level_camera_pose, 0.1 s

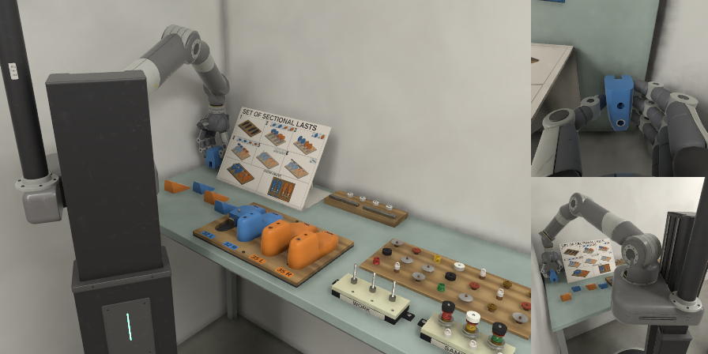R -199 639 1803, -4 100 4, -76 -6 65, 40, tips 0 -33 175, 30 31 178, 0 30 178, -30 28 178. Base. Camera 709, 0 38 92, 100 -1 0
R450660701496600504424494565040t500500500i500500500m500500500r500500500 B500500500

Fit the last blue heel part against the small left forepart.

R450652700496600504424494565025t500513496i500492498m500493498r500494499
